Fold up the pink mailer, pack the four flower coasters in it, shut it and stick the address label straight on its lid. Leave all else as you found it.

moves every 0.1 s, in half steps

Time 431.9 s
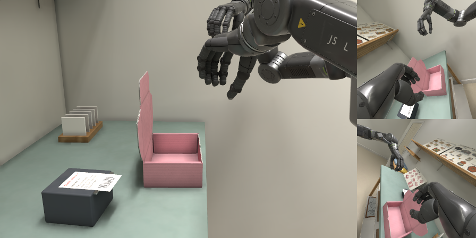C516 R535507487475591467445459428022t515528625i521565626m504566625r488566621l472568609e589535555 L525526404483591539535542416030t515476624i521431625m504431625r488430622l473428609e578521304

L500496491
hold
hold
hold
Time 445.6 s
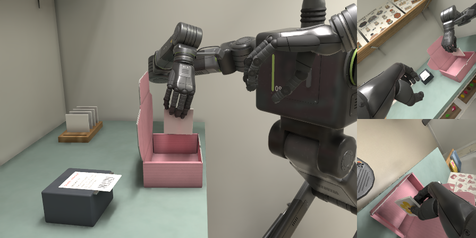C516 R501559473478596518509520402003t516536625i522554626m505554625r488552621l472550609e482537554 L540526390461591516584542465030t515476624i521431625m504431625r488430622l473428609e649521358

R498498504
hold
hold
hold
R500534500518500500500
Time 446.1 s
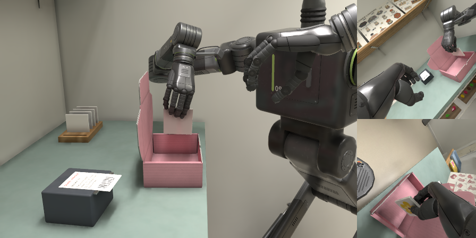C516 R501559474478596518509520402003t516536625i522554626m504554625r488552621l472550609e482537555 L540526390461591516584542465030t515476624i521431625m504431625r488430622l473428609e649521358

R499568502533500501500
R499584502538500499500
R498580504536500500500
R500566504524500501500
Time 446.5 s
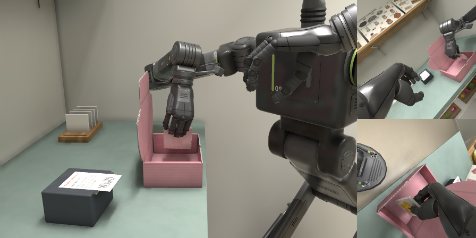C516 R500575475478588542509545411003t516536625i522554626m504554625r488552621l472550609e480544545 L540526390461591516584542465030t515476624i521431625m504431625r488430622l473428609e649521358

R501546503511500501500t499514495i499491497m500499499r500497498
R501524503502502501500t499505499i500497499m500499500r500499500
R502506501496502503500t500499500i500501500m500501500r500501500l500501500
R500498500496502503500i500501500m500501500r500502500l500502500
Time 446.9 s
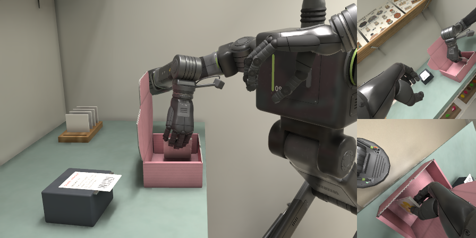C516 R500582475478586546508549413005t515535625i522555626m504554625r488553622l472550609e481547544 L540526390461591516584542465030t515476624i521431625m504431625r488430622l473428609e649521358

Rt500499500i500502500m500502500r500502500l500503500
Rt500498500i500502500m500503500r500503500l500503500
Rt500495499i500507499m500506500r500507500l500506500
Rt500492499i500511499m500510500r500509500l500514500
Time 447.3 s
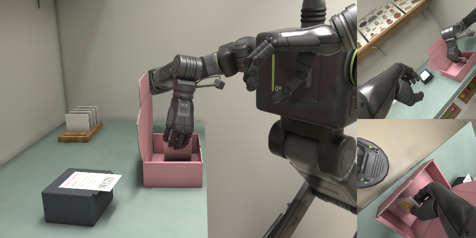C516 R500582475478586546507548413011t516532625i522558626m504558625r488556622l472554609e481547544 L540526390461591516584542465030t515476624i521431625m504431625r488430622l473428609e649521358

R500502496500504496500t500494499i499509499r500510500
R497508487498510490500i499505500r500507500l500510500
R498516481498512486500r500504500l500505500
R498522481498512486500t499500500r500502500
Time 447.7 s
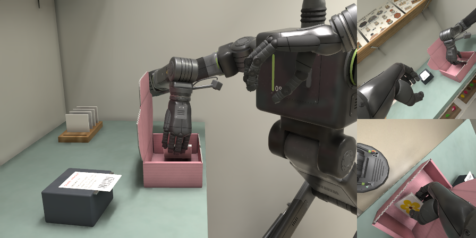C516 R500584473486587546505547412025t516527624i521567625m504566625r488567622l472567609e481548543 L540526390461591516584542465030t515476624i521431625m504431625r488430622l473428609e649521358

R498524481499512488500i500499500
R496524485501512489500
R499526488500510491500t500501500r500499500
R500526491499508493500
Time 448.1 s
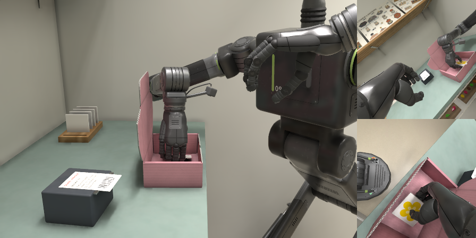C516 R500590469497588547501547412025t515527624i521567626m504566625r488568622l472569609e482552541 L540526390461591516584542465030t515476624i521431625m504431625r488430622l473428609e649521358

R500518482
R501504471498502499500e495502473
R502466474486502502500
R502426487470500501500
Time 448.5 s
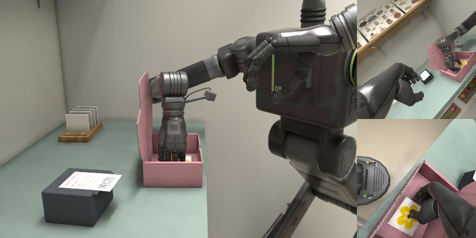C516 R500590464500590544500544410024t515527624i521566626m504566625r488567622l472569609e482552538 L540526390461591516584542465030t515476624i521431625m504431625r488430622l473428609e649521358

R505408503462500501500
R507408512462500501500t500501500i500499500m500499500r500499500l500499500
R504404520468498502500t500503500i500498500
R497398523480494504500t500501500i500499500
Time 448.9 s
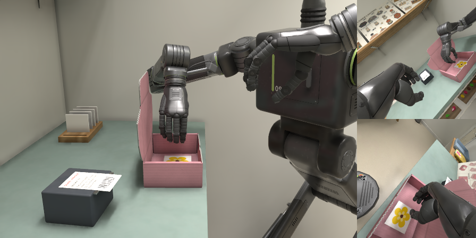C516 R501570464499598518500518402022t515528624i521565625m504566625r488567622l472568609e482545550 L540526390461591516584542465030t515476624i521431625m504431625r488430622l473428609e649521358

R495394524488492507500
R490392524492492507500
R485394526493492505500
R477394529494494504500
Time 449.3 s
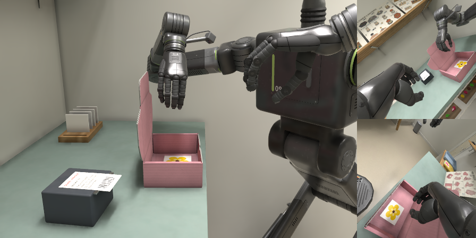C516 R499547469493599510506510401022t515529624i521565625m504566625r488566622l472568609e481535553 L540526390461591516584542465030t515476624i521431625m504431625r488430622l473428609e649521358

R471396532495494502500
R461400534495494502500
R448412537496496500500
R433426541498496499500
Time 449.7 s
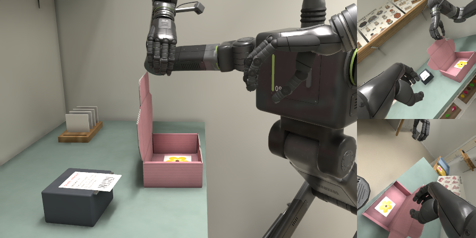C516 R490526476491599505509506401022t515529624i521565625m504565625r488566622l472568609e480527554 L540526390461591516584542465030t515476624i521431625m504431625r488430622l473428609e649521358

R418450544498498499500
R407474548496498498500
R402498550
R404516546499500497500
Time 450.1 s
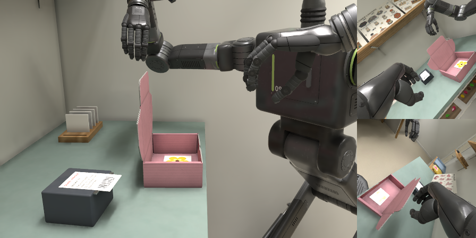C516 R470519486493600502511503401022t515529624i521565625m504565625r488566622l472568609e482526558 L540526390461591516584542465030t515476624i521431625m504431625r488430622l473428609e649521358

R405532544
R406542545500500500500e510508521
R413546546500502500500e513506524
R416550548
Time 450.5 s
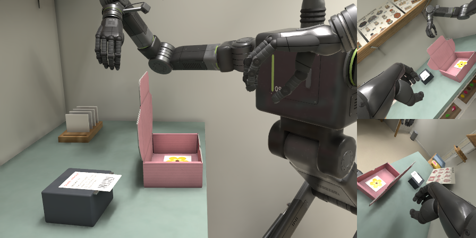C516 R452526494495600502511503401022t515529624i521565625m504565625r488566622l472568609e484528562 L540526390461591516584542465030t515476624i521431625m504431625r488430622l473428609e649521358

R420554550499502502500
R422556551499504502500
R423556553498504504500
R426556555500504504500
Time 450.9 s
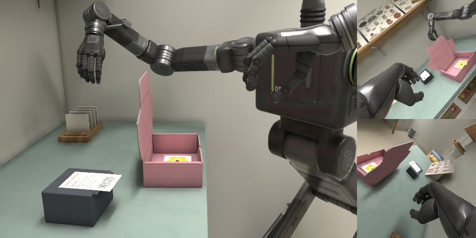C516 R434539505495600501509502400022t515529624i521565625m504565625r488566622l472568609e485530564 L540526390461591516584542465030t515476624i521431625m504431625r488430622l473428609e649521358

R431556560501506507500
R434558561500506509500
R439556566498506513500
R440556568499506515500
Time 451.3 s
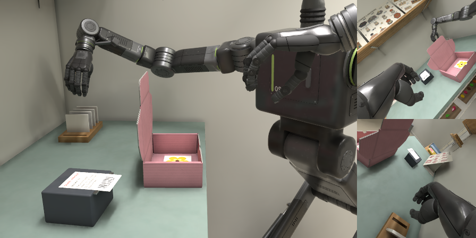C516 R416553520489599500504501400022t515529624i521565625m504565625r488566622l472568609e485532564 L540526390461591516584542465030t515476624i521431625m504431625r488430622l473428609e649521358

R444554573498508517500
R450552574498508517500
R468532551500506513500
R489510519
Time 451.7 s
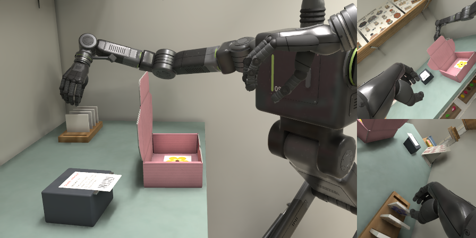C516 R405564535479598500499500400022t515529624i521565625m504565625r488566622l472568609e486534565 L540526391461591516584542465030t515476624i521431625m504431625r488430622l473428609e649521358

hold
hold
R503496499
hold
R503496499
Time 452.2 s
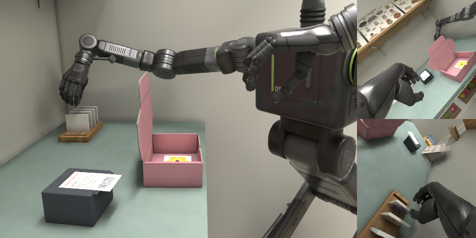C516 R405564535478597500499500400022t515529624i521565625m504565625r488566622l472568609e486534565 L540526390461591516584542465030t515476624i521431625m504431625r488430622l473428609e649521358

R504494497
hold
hold
hold
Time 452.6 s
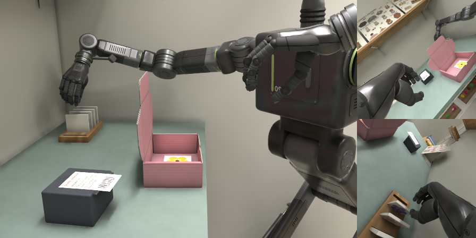C516 R405564535478597500499500400022t515529624i521565625m504565625r488566622l472568609e486534565 L540526390461591516584542465030t515476624i521431625m504431625r488430622l473428609e649521358

R501534498
R501570498500502500500
R501576498e511522510
R501558498
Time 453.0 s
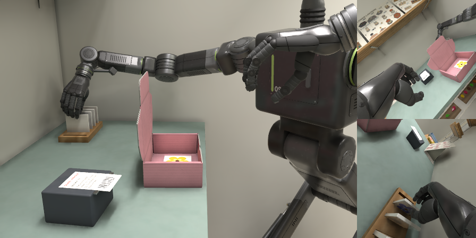C516 R405577534478598501498500400022t515529624i521565625m504565625r488566622l472568609e488538567 L540526391461591516584542465030t515476624i521431625m504431625r488430622l473428609e649521358

R503530499
R503508499
hold
Rt500502500i500497500m500497500r500497500l500497500
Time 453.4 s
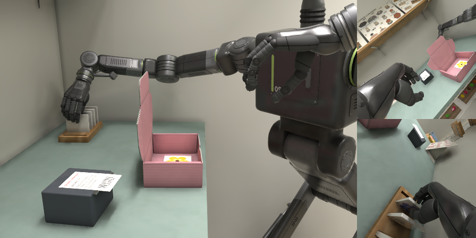C516 R405580534478597501498500400022t515529624i521565625m504565625r488566622l472568609e488539567 L540526390461591516584542465030t515476624i521431625m504431625r488430622l473428609e649521358

Rt500504500i500495500m500495500r500495500l500495500
Ri500494500r500494500
Rt500504500i500494500m500495500r500494500l500495500
Rt500504500i500494500m500495500r500494500l500495500
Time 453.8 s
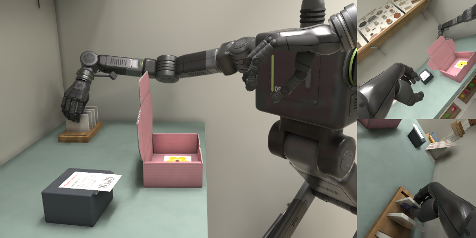C516 R405580534478597501498500400011t515533624i521558626m504560625r488559622l472562609e488539567 L540526390461591516584542465030t515476624i521431625m504431625r488430622l473428609e649521358

Rt500504500i500494500m500495500r500494500l500495500
Rt500504500i500494500m500495500r500494500l500495500
Rt500499500m500495500r500494500l500495500
Ri500499499m500495500r500499499l500495500
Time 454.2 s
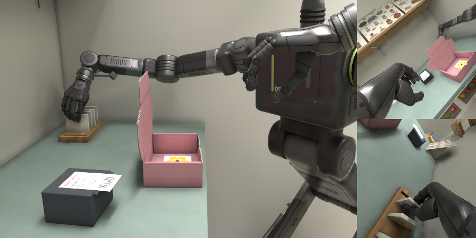C516 R405580534478597501498500400006t515533625i521553626m504554626r488553622l472556609e488539567 L540526390461591516584542465030t515476624i521431625m504431625r488430622l473428609e649521358

Rt501507498i500496498m500500499r500498499l500494500
Rt501515496i500494498m500500499
Rt502521493i499491497m500499498r500498499
Rm500497498r500497499
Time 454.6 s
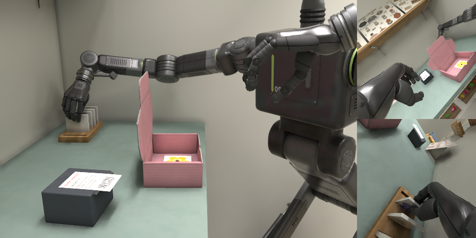C516 R405580534478597501498500400003t515535624i521553626m504554625r487554622l472550609e488539567 L540526390461591516584542465030t515476624i521431625m504431625r488430622l473428609e649521358

Ri499489496m500496498l500499500
Rr501496498
hold
R503494499
R503474499
R501448498
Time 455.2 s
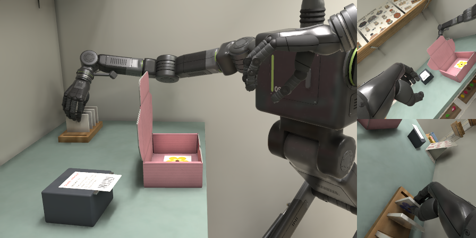C516 R405578534478598501498500400003t515535624i521553626m504554625r488553622l472550609e488538567 L540526391461591516584542465030t515476624i521431625m504431625r488430622l473428609e649521358

R504422491497500501500
R512408479496500498500
R523412458494498495500t501518494r500498499
R534426436490496493500
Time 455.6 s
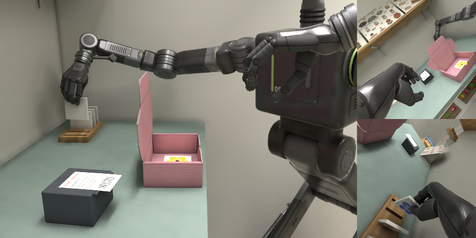C516 R407561530479598498499497400003t516536624i521554626m504554625r488553621l472550609e486534566 L540525390461591516584542465030t515476624i521431625m504431625r488430622l473428609e649521358

R542432425490494493500
R545434426492494494500
R548434430491494496500
R553430433491494496500e497492496
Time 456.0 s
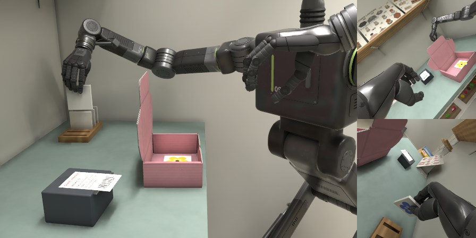C516 R417547513484598490503490400003t516536624i521554626m504554625r488553621l472550609e486533565 L540526390461591516584542465030t515476624i521431625m504431625r488430622l473428609e649521358

R556430436494492495500e498488495
R559430438494492495500
R562432441495494497500
R567432446496492498500
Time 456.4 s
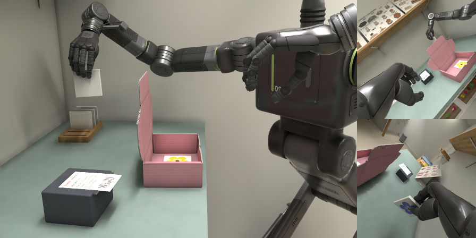C516 R429533500488598485508486401003t516536624i521554626m504554625r488553621l472550609e484531563 L540526390461591516584542465030t515476624i521431625m504431625r488430622l473428609e649521358

R569432451497492496500
R571432455498494499500t500518494i499488495m500497499
R577432457500494500500
R580434464500492500500
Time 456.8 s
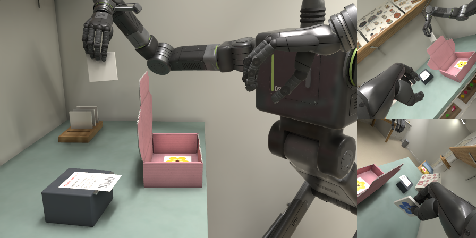C516 R445518490489598484512486402003t516536625i522554626m504554625r488553621l472550609e482528559 L540526390461591516584542465030t515476624i521431625m504431625r488430622l473428609e649521358

R583436467500492500500
R586440471503494499500
R591442473504496500500e492470480
R593448479504496502500
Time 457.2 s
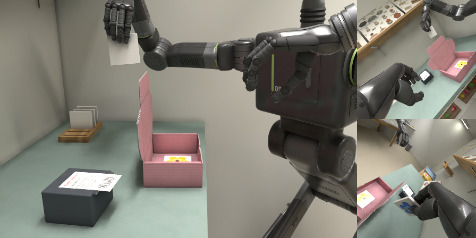C516 R463506483490598486517488402003t516536625i522554626m504554625r488553621l472550609e480522554 L540526390461591516584542465030t515476624i521431625m504431625r488430622l473428609e649521358

R598456481505496503500
R602470483505496503500e499464493
R603494486507496504500e504470506
R597522488508498502500
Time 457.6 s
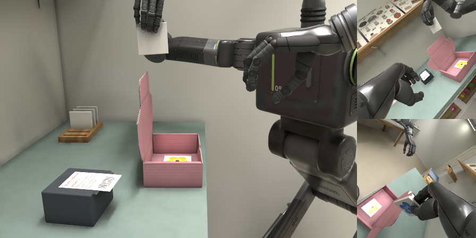C516 R485500480487599490520493402003t516536625i522554626m504554625r488553621l472550609e480515553 L540526390461591516584542465030t515476624i521431625m504431625r488430622l473428609e649521358

R581554489510500503500
R559578489510500503500
R539596488510502503500
R526600488510502503500
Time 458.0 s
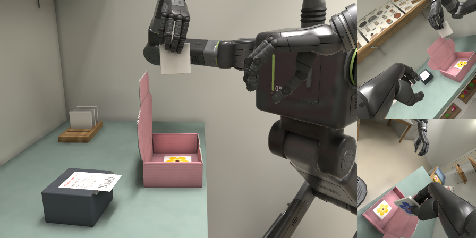C516 R499516477484599498519501402003t516536625i522554626m504554625r488553621l472550609e480519555 L540526390461591516584542465030t515476624i521431625m504431625r488430622l473428609e649521358

R517602488512504503500
R511602487513506506500t499517494i498487495
R504604487513506506500
R500604487513508504500
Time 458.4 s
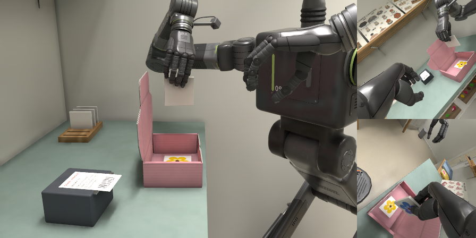C516 R501539475480598508515511402003t515536625i520554626m504554625r488553621l472550609e481527557 L540526390461591516584542465030t515476624i521431625m504431625r488430622l473428609e649521358

R498602486513510504500
R497596487513508506500
R499556493509504504500
R501516498
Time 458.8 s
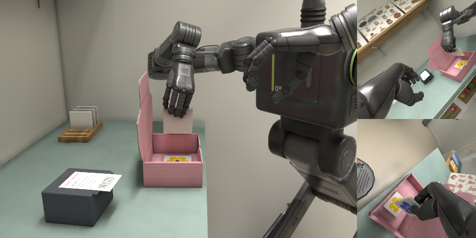C516 R501558472478596518509521403003t515536625i520554626m504554625r488553621l472550609e481534554 L540526390461591516584542465030t515476624i521431625m504431625r488430622l473428609e649521358

hold
hold
hold
hold
R499498502
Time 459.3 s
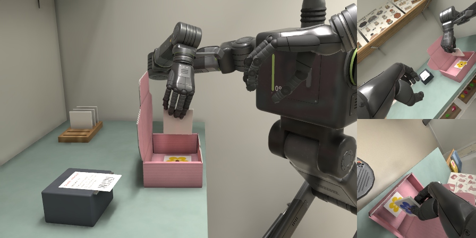C516 R501559472478596518509521403003t515536625i520554626m504554625r488553621l472550609e481534554 L540526390461591516584542465030t515476624i521431625m504431625r488430622l473428609e649521358

hold
hold
hold
R500530500515500501500e491504478
R500562500531500500500
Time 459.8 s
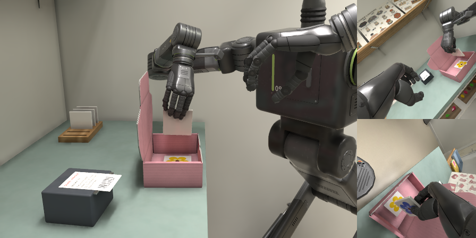C516 R500559473477595519509522403003t515536625i520554626m504554625r488553621l472550609e480535553 L540526390461591516584542465030t515476624i521431625m504431625r488430622l473428609e649521358

R499574497538500499500
R501570498538500501500
R502560501526500502500
R502544501511500501500t499513495i500490496m500498499r500499500
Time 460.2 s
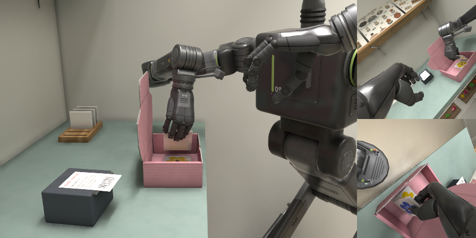C516 R500576473478586546509548413003t515536625i520554626m504554625r488553621l472550609e478541541 L540526390461591516584542465030t515476624i521431625m504431625r488430622l473428609e649521358

R501524503502502501500t500505499i500497499m500499500
R499506502496502503500t500499500i500501500m500501500r500501500l500501500
R499498502t500499500i500502500m500501500l500502500
Rt500499500i500502500m500502500r500502500l500503500
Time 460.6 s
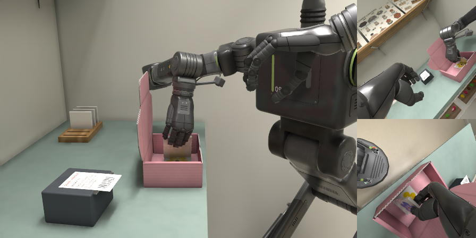C516 R500580473477586546508549413006t515534625i520556626m504555626r487554621l472550609e479542542 L540526390461591516584542465030t515476624i521431625m504431625r488430622l473428609e649521358

Rt500498500i500502500m500503500r500503500l500503500
Rt500495500i499506500m500506500r500507500l499505500
R500500500498502499500t500492500i500511499m500510500r500511500l501512500
R500504496498506495500t500495500i500509499r500510500l500512500
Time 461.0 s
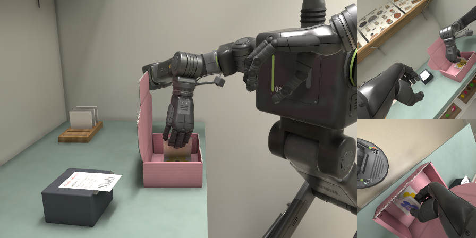C516 R500580473477586546508548413013t515531625i520560626m504559625r487559621l472555609e479542542 L540526390461591516584542465030t515476624i521431625m504431625r488430622l473428609e649521358

R497510487500510491500i501505499
R498516481500512487500l500507500
R497520479498512486500
R498522481499512488500
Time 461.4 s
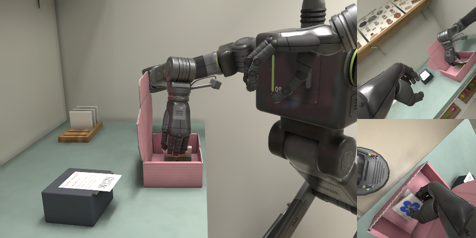C516 R500583469489588547504547412024t515527625i521567625m504566626r487567622l472568609e479545540 L540526390461591516584542465030t515476624i521431625m504431625r488430622l473428609e649521358

R498526486499512488500
R499526488498510490500
R500526491498508495500
R500516482499504497500r500499500
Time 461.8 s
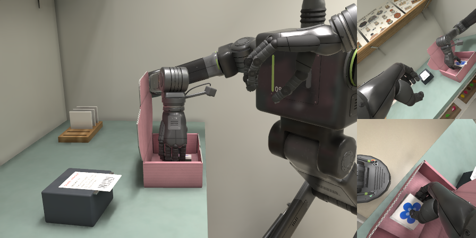C516 R500590466499588547501547412024t515527625i521567625m504566626r487567622l472569609e480548539 L540526390461591516584542465030t515476624i521431625m504431625r488430622l473428609e649521358

R501502471
R502468474487500500500
R502434487472500502500
R505420503464500500500
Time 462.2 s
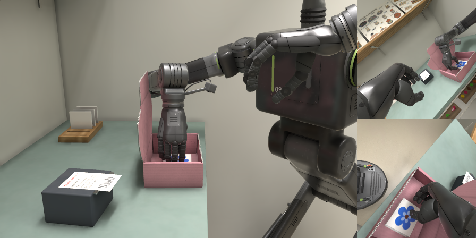C516 R500584460500593538501538407024t515527625i521567625m504567626r487567622l472569609e480547538 L540526390461591517584542465030t515476624i521431625m504431625r488430622l473428609e649521358

R507422512464500500500t500501499i500499500m500499499r500499500l500499500
R504416520470498501500
R500408522479494503500m500499500e503456544
R497402525487490505500
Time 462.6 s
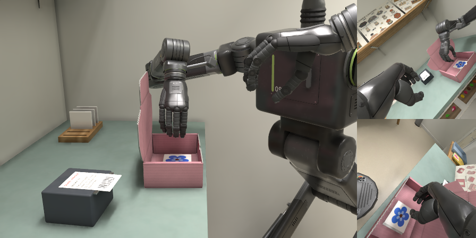C516 R501566463498599516503517401023t515528624i521566625m504566625r487566622l472568609e480540549 L540526390461591516584542465030t515476624i521431625m504431625r488430622l473428609e649521358

R493398528490490506500
R489400530494492504500
R485398531495492502500
R475402532495492502500
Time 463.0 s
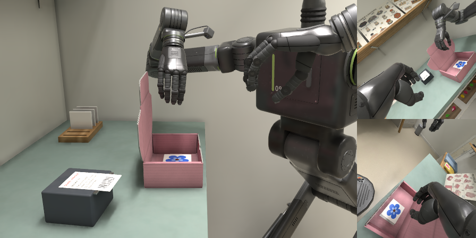C516 R498544469494599510509510401022t515528624i521566625m504565625r487566622l472568609e480531553 L540526390461591516584542465030t515476624i521431625m504431625r488430622l473428609e649521358

R468404533497494501500
R457410537498496499500
R447418541496496498500
R431436544496498498500
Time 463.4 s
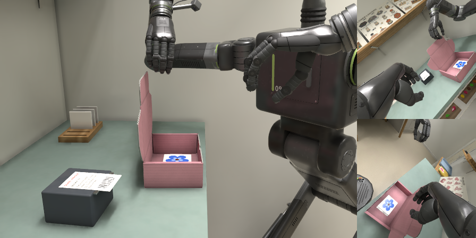C516 R489524476493600506513507401022t515528624i521566625m504565625r487566622l472568609e480524555 L540526390461591516584542465030t515476624i521431625m504431625r488430622l473428609e649521358

R419454547497498496500
R412478548
R407496548499500497500
R407514548499502497500
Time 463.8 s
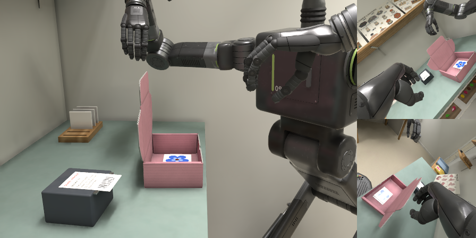C516 R470519486496600504514505401022t515528624i521566625m504565625r487566622l472568609e482524559 L540526390461591516584542465030t515476624i521431625m504431625r488430622l473428609e649521358

R411526545499502497500
R412534548501504498500
R418538549e509504518
R421542552500504500500
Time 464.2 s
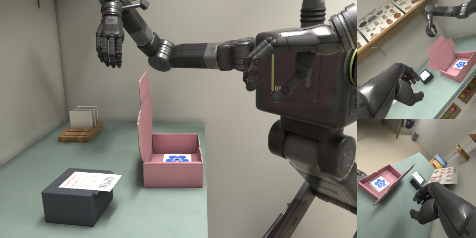C516 R451526497499600504512504401022t515528624i521566625m504565625r487566622l472568609e484525563 L540526390461591516584542465030t515476624i521431625m504431625r488430622l473428609e649521358

R424544554500504500500
R426548555502504501500
R430548557502504501500
R434548561501506503500
